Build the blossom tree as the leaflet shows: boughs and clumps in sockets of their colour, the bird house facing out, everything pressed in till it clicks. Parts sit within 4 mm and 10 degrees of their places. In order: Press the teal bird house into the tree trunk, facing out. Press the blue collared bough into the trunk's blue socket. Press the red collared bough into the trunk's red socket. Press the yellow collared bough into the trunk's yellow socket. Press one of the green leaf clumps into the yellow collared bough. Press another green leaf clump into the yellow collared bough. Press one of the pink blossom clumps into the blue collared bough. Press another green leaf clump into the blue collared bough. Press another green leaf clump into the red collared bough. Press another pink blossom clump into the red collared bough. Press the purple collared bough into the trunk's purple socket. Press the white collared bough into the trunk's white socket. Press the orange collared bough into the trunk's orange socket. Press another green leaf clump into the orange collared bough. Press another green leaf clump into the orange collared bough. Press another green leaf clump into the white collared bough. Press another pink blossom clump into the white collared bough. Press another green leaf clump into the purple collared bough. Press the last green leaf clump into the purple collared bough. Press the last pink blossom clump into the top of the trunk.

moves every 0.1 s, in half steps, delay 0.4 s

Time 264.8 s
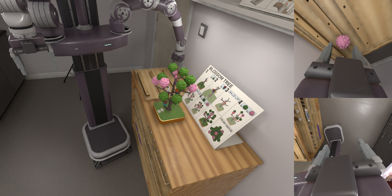C540 R400582379500600500414500449094e387474425 L569658537500600500419500559064e534541522

L497528499500498500500
L497518499
L500506500
hold
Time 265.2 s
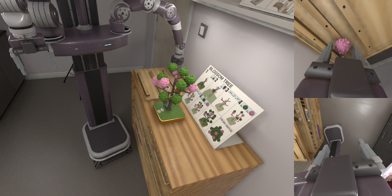C540 R400582379500600500414500449094e387474425 L568666537500600500419500559064e534549522

hold
L497498499500500500460
L497498499500500500460
L498498501500500500460
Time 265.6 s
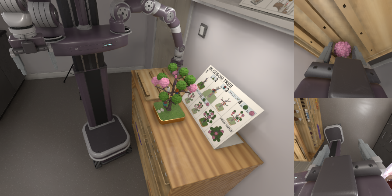C540 R400582379500600500414500449094e387474425 L568669537500600500418500558064e534552522

L498498501500500500490
L498498501500500500490
L498498501500500500490
hold
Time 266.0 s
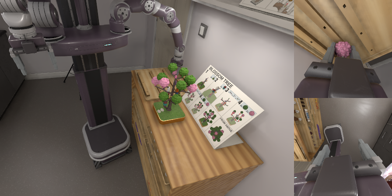C540 R400582379500600500414500449094e387474425 L568669536500600500419500558049e534552522

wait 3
L497476499
L492452497
L467434492
L440424482
L429420472499502503500
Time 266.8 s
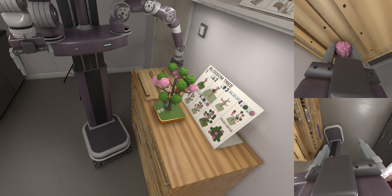C540 R400582379500600500414500449094e387474425 L568667537500600500419500558049e534550522

Re500502500 L430420465500502504500e482404486
L435422458499502507500
L441424451499502507500
L445424442499500507500
